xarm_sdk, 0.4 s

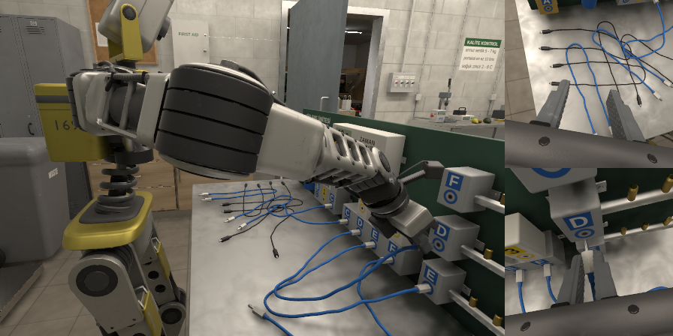R 597 -343 175, 68 1 -73, 1 -100 0, 12. L 337 406 286, 53 -24 -81, -41 -91 0, 46. Base. Camera 198 -696 445, 20 94 -29, 98 -20 1
right.set_servo_cartesian([596.9, -343.4, 174.6, -179.7, -42.9, 0.1])
right.set_gripper_position(96)
left.set_servo_cartesian([337.1, 405.6, 286.4, 179.8, -35.7, -24.3])
left.set_gripper_position(358)
base.move(0.0, 0.0, 0.0)

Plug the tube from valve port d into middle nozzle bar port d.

right.set_servo_cartesian([613.1, -343.7, 173.5, -180.2, -42.6, 0.5])
right.set_gripper_position(3)
left.set_servo_cartesian([337.2, 405.7, 286.4, 179.8, -35.7, -24.3])
base.move(-0.1, 0.0, 0.0)
